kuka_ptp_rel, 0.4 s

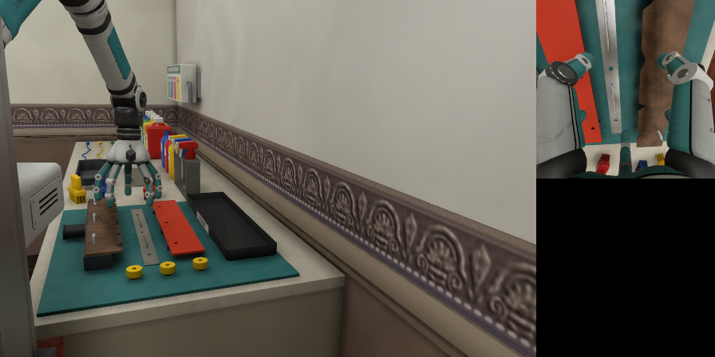R joints 14 43 93 0 49 -62, 599 -137 101, -8 3 -100, 68 73 -4, 140, tips 0 -78 147, 74 -24 147, 46 63 147, -46 63 147, -75 -24 147. Torso joints 739. Camera -502 -309 411, 96 -17 -23, -17 -99 3

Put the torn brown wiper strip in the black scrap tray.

PTP_REL {A1 -0.16, A2 -0.80, A3 1.43, A4 1.19, A5 -0.93, A6 -9.38}
GRIP(141.0)
SET_ring({ring_x -0.2, ring_y 1.1, ring_z -0.9})
